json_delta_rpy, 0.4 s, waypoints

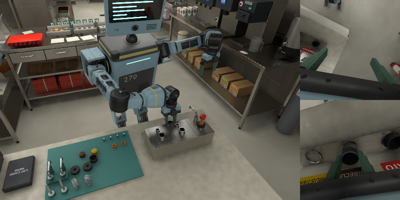R 413 51 60, 14 -3 -99, 22 98 0, 41. L 342 383 296, 0 0 -100, 0 100 0, 110. Base. Camera 1089 -547 906, -67 44 -60, 54 84 2

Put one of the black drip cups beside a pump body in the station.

{"right": {"position": {"x": 0.1, "y": 0.2, "z": -19.1}, "grip": 0.28}, "left": {"position": {"x": 0.0, "y": 0.1, "z": 0.0}}, "base": {"forward": -0.1, "left": 0.0, "turn_left": 0.0}}
